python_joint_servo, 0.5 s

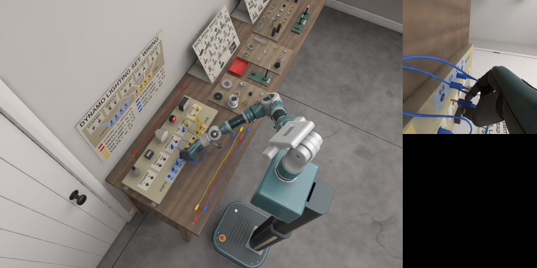R joints 39 50 -77 97 -67 8 53, 527 -58 55, 78 23 -58, -25 97 4, 1, tips 15 35 124, 16 58 125, 7 44 65, -10 42 58, -22 41 53. Torso joints 876. Base. Camera 161 444 1482, 21 -41 -89, -87 -49 2
arm.servo_j([0.682, 0.877, -1.347, 1.697, -1.177, 0.142, 0.924])
arm.gripper.move(0.001)
arm.move_thumb(0.015, 0.035, 0.124)
arm.move_index(0.016, 0.058, 0.125)
arm.move_middle(0.007, 0.044, 0.065)
arm.move_ring(-0.010, 0.042, 0.058)
arm.move_little(-0.022, 0.041, 0.053)
torso.move(0.876)
base.move(0.000, 0.000, 0.000)

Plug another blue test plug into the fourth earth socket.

arm.servo_j([0.624, 0.862, -1.285, 1.681, -1.161, 0.157, 0.859])
arm.gripper.move(0.000)
arm.move_thumb(0.016, 0.041, 0.122)
arm.move_index(0.017, 0.054, 0.124)
